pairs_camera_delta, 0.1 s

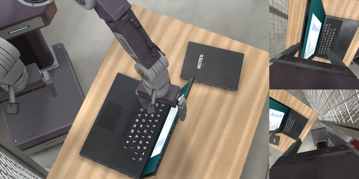R -267 27 1078, 1 35 94, -93 36 -12, 110. L 90 62 1270, 18 47 87, -90 -28 34, 110. Camera 1423, -2 -35 -94

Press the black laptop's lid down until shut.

R: position x=+1 y=+0 z=+0 rotation rx=-0.1 ry=+0.1 rz=-0.1 | L: position x=-51 y=-22 z=+2 rotation rx=+2.0 ry=-3.0 rz=+1.0
